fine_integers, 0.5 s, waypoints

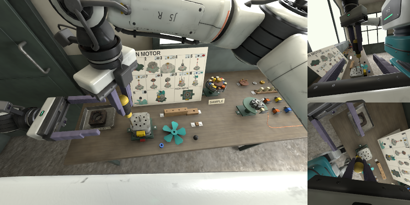R 339 87 1062, 0 0 -100, 86 -50 0, 29. L 328 177 1038, 9 -99 -6, -100 -9 0, 113. Base. Head -1 54. Camera 143 -1 1353, 59 -1 -81, -2 -100 0
33864,8739,106154,-27235,-15632,-5,2865,32768,17739,103800,13197,-12044,12466,11268,0,0,0,-171,9416

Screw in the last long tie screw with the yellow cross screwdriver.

33914,8765,105436,-31256,-3352,-31,24,32770,17754,103771,13198,-12043,12465,11268,-1,-4,-4,-169,9406
